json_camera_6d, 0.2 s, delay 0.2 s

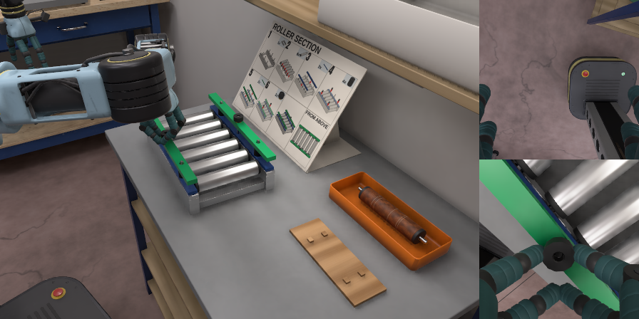R -186 -56 1019, 0 81 59, 98 12 -16, 20, tips 18 -18 131, 19 18 131, -19 6 127, -19 -5 127. L -613 -286 1215, 0 81 59, 71 42 -57, 112, tips 19 66 131, 19 -66 131, -19 -66 131, -19 66 131. Base. Camera 1482, 0 -81 -59
{"right": {"position": [-0.186, -0.056, 1.019], "rotation": [0.205, -0.576, 0.791, 0.979, 0.124, -0.163], "gripper": 0.020, "thumb": [0.018, -0.018, 0.131], "index": [0.019, 0.018, 0.131], "middle": [-0.019, 0.006, 0.127], "ring": [-0.019, -0.005, 0.127]}, "left": {"position": [-0.613, -0.286, 1.215], "rotation": [0.706, -0.416, 0.573, 0.708, 0.419, -0.568], "gripper": 0.112, "thumb": [0.019, 0.066, 0.131], "index": [0.019, -0.066, 0.131], "middle": [-0.019, -0.066, 0.131], "ring": [-0.019, 0.066, 0.131]}, "base": [0.000, 0.000, 0.000]}

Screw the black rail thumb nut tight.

{"right": {"position": [-0.197, -0.060, 1.024], "rotation": [0.794, -0.355, 0.493, 0.607, 0.469, -0.641], "gripper": 0.005, "thumb": [0.019, -0.002, 0.124], "index": [0.019, -0.007, 0.120], "middle": [-0.019, -0.006, 0.121], "ring": [-0.019, 0.007, 0.120]}, "left": {"position": [-0.613, -0.286, 1.215], "rotation": [0.706, -0.416, 0.573, 0.708, 0.419, -0.568], "gripper": 0.112, "thumb": [0.019, 0.066, 0.131], "index": [0.019, -0.066, 0.131], "middle": [-0.019, -0.066, 0.131], "ring": [-0.019, 0.066, 0.131]}, "base": [0.000, 0.000, -0.001]}
